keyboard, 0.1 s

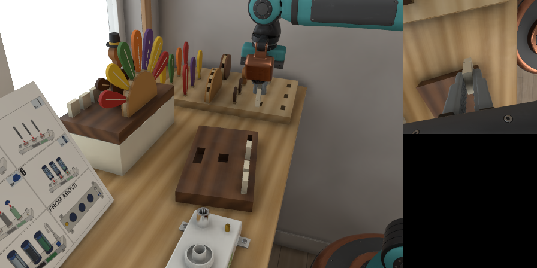R 171 409 933, 1 100 1, 97 0 -25, 11. Base. Camera 554, 1 51 86, 100 -3 0

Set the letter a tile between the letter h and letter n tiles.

> a5 r8 s22 x11
